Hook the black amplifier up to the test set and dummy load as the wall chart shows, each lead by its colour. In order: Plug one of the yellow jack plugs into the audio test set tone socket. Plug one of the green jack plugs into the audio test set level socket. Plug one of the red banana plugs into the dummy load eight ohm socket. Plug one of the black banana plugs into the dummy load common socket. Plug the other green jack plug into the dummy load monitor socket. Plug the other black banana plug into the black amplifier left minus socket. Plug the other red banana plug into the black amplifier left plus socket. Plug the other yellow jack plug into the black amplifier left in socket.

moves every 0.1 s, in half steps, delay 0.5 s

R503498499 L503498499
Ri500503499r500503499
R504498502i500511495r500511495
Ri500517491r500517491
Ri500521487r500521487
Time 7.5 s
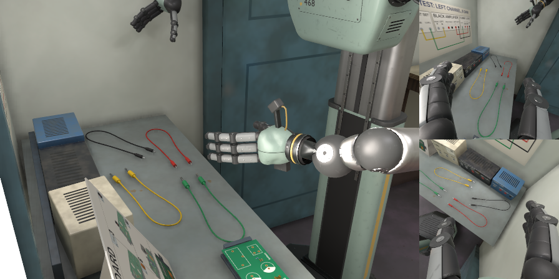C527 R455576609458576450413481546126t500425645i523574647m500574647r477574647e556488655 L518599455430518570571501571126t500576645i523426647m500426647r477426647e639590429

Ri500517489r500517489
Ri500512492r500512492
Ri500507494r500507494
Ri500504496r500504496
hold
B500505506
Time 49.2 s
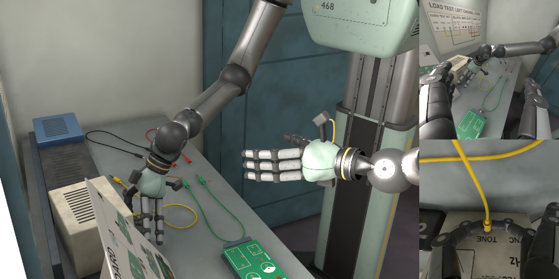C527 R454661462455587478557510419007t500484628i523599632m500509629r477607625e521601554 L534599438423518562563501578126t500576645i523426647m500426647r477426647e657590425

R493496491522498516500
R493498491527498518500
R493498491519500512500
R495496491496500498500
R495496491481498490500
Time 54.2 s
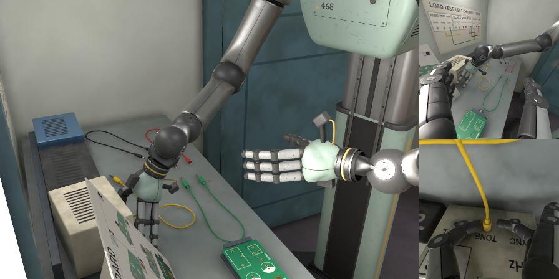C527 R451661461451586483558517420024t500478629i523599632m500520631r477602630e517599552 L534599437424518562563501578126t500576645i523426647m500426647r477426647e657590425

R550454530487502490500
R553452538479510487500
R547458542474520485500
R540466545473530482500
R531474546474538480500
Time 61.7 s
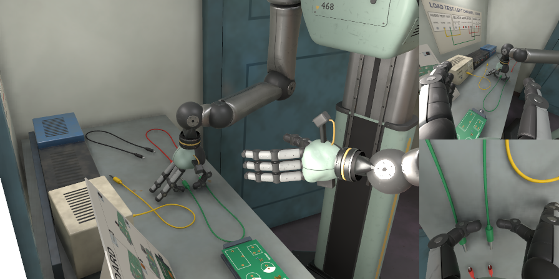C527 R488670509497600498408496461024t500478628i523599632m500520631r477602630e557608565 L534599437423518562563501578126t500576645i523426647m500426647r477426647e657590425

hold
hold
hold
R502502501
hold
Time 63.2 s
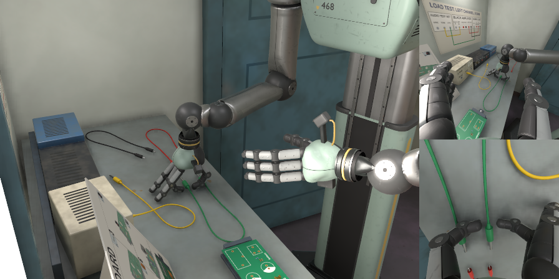C527 R487670510497600498408497461023t500479629i523599632m500520631r477602630e558608564 L534599437423518562563501578126t500576645i523426647m500426647r477426647e657590425

Rt500498502
R500502504
hold
hold
hold
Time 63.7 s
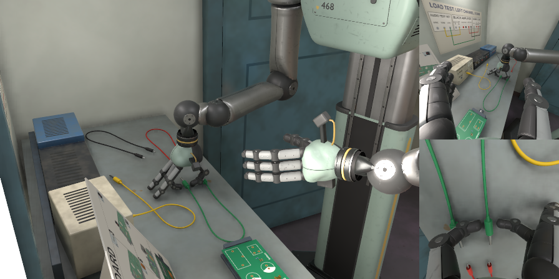C527 R486670513497600498408496461024t500479629i523599632m500520631r477602630e559608565 L534599437423518562563501578126t500576645i523426647m500426647r477426647e657590425

R502504501t500502501i500504497m500497500r500501499
Rt500505500m500495500
R503502499m500495500
R502502501m500495500
Rt500503500m500495500
Rm500495500
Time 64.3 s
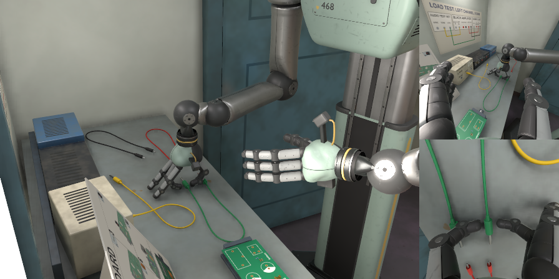C527 R486670513497600498408496461023t500479629i523599632m500519631r477601630e559608565 L534599437423518562563501578126t500576645i523426647m500426647r477426647e657590425

Rt500503501m500495500
Rt500501499i500499501m500495497
Rt500508495i500496503m500485490r500499501
Rt500514490i500494505m500476481r500496503
Rt500516489i500494505m500475480r500493506
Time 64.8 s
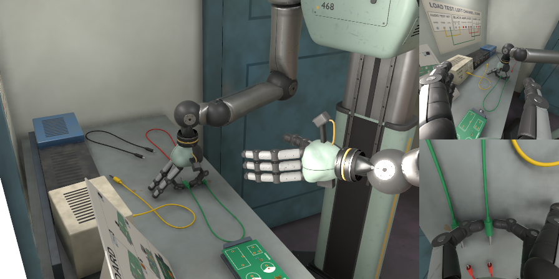C527 R486670513497600498408497460012t500483629i523603629m500513631r477601631e559608565 L534599437423518562563501578126t500576645i523426647m500426647r477426647e657590425

Rt500517490i500494505m500475482r500493506
Ri500494505r500494505
Ri500493505m500476483r500494505
Ri500493505
hold
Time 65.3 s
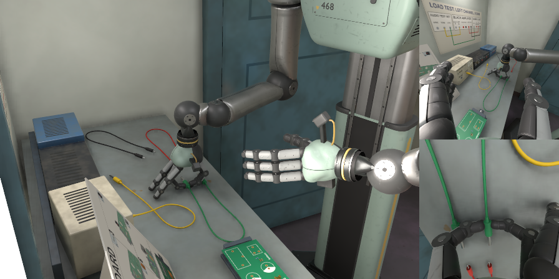C527 R486670513497600498408496461007t500485627i523598633m500509629r477597634e559608565 L534599437423518562563501578126t500576645i523426647m500426647r477426647e657590425

Ri500510492m500475482r500508493
Ri500515487r500512490
Ri500515487r500512490
Rr500512489
Ri500500499r500504496
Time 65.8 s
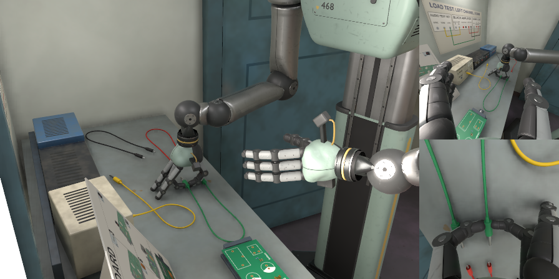C527 R486670513496600498408495461007t500485628i523592638m500510629r477592638e559608565 L534599437423518562563501578126t500576645i523426647m500426647r477426647e657590425

Ri500497503r500499501
Rr500497503
hold
hold
hold
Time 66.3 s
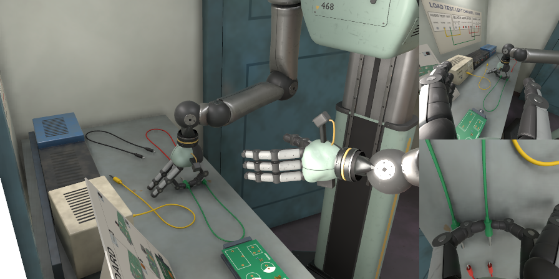C527 R486670513497600498408496461007t500485628i523607625m500510629r477604628e559608565 L534599437423518562563501578126t500576645i523426647m500426647r477426647e657590425

hold
hold
R500502500
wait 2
R499492502
R500482500
R500466500499496502500
R499454497498488506500
R493452491493476510500
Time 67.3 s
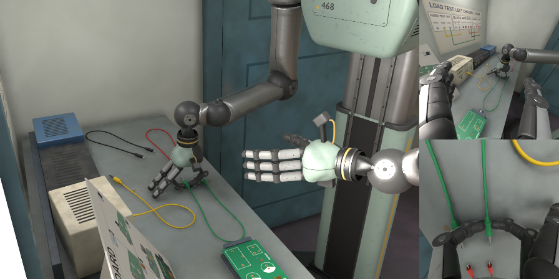C527 R486670513497600498408496461007t500485628i523603629m500510629r477602630e559608565 L534599438423518562563501578126t500576645i523426647m500426647r477426647e657590425

R489454485491466516500
R486458481491460522500
R484464480492456525500
R485464479493454527500
R485464479495454528500
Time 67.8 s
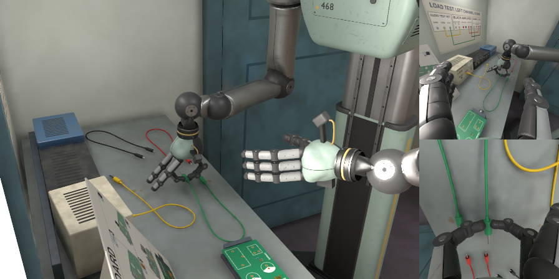C527 R485661512493600495413491452006t500486628i523603629m500509630r477602630e558608569 L534599438424518562563501578126t500576645i523426647m500426647r477426647e657590425

R483466480498454530500
R483470478500456530500
R483478478505456524500
R483488478513456516500
R482500477524458506500
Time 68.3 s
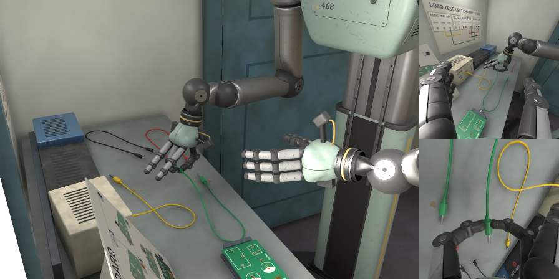C527 R480651505475595482445470422006t500486628i523603629m500509630r477602630e566607568 L534599437424518562563501578126t500576645i523426647m500426647r477426647e657590425

R481512479531458498500
R479518478532458492500
R480520476533458488500
R482518477531458487500
R480518476530456485500
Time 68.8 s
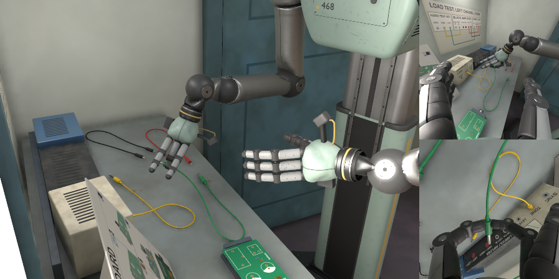C527 R475646499467592478488473404006t500485628i523603629m500509630r477602630e561607570 L535599437423518562563501578126t500576645i523426647m500426647r477426647e657590425

R478520475529458484500
R475522476524462484500
R469524476519470486500
R465524474511480489500
R466522479507488494500
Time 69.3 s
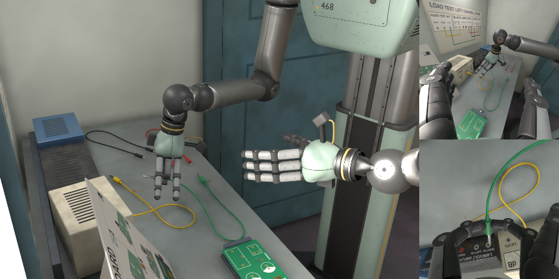C527 R470652493481598495523500403006t500485628i523603629m500509630r477602630e545607561 L534599437423518562563501578126t500576645i523426647m500426647r477426647e657590425

R468516482
R475508487
R486502492
R493500497
R496500498
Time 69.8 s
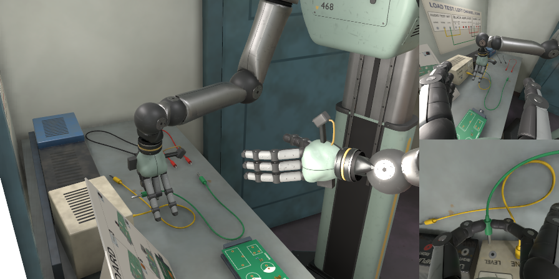C527 R461659485494599510552512415006t500485628i523603629m500509631r477602630e527602544 L534599437423518562563501578126t500576645i523426647m500426647r477426647e657590425

hold
R499498502
hold
hold
hold
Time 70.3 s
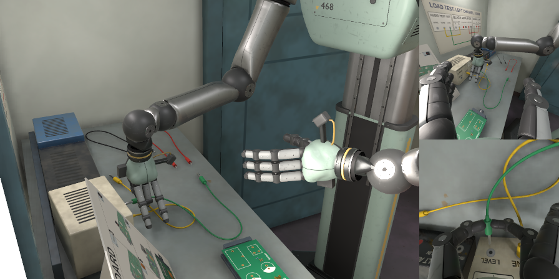C527 R457661482494599510552512415006t500485628i523603629m500509631r477602630e524600541 L534599438423518562563501578126t500576645i523426647m500426647r477426647e657590425

hold
R498498499
R494496498
R493496497
R493496497
R492496494
R492496494
R493496497
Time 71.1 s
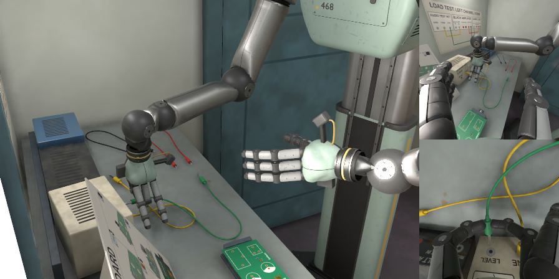C527 R456661482494599510552512415006t500485628i523603629m500509631r477602630e523599540 L534599437423518562563501578126t500576645i523426647m500426647r477426647e657590425

R491496496498500499500
R491496496494500498500
R491498496493498497500
R493498497493500497500
R493498497493500497500
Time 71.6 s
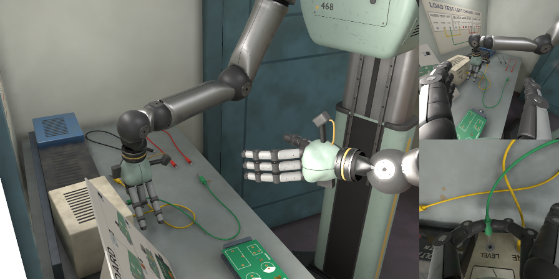C527 R454660480494599510552512415006t500485628i523603629m500509631r477602630e521598538 L534599437423518562563501578126t500576645i523426647m500426647r477426647e657590425

R491498496493500495500
R489496495493500495500
R491496496493500497500
R493496497493500497500
R493496497494500498500
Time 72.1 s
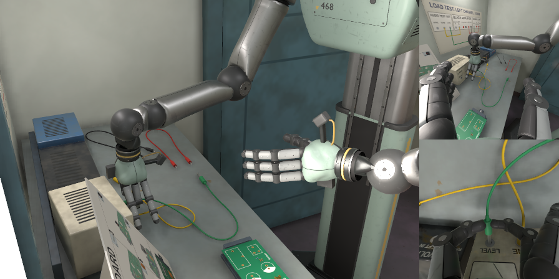C527 R452660479497600505552506415006t500485628i523603629m500509631r477602630e520597536 L534599437423518562563501578126t500576645i523426647m500426647r477426647e657590425

R493496497
hold
hold
hold
R499496502
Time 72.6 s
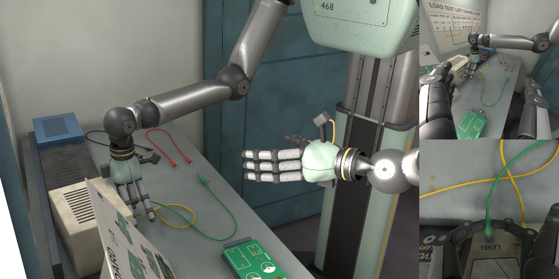C527 R449660477501600498552498415006t500485628i523603629m500509631r477602630e520595533 L534599438423518562563501578126t500576645i523426647m500426647r477426647e657590425

R497496501493500497500
R494496499484498491500
R494496499483498499500
R494498498494498519500
R494498498501498533500
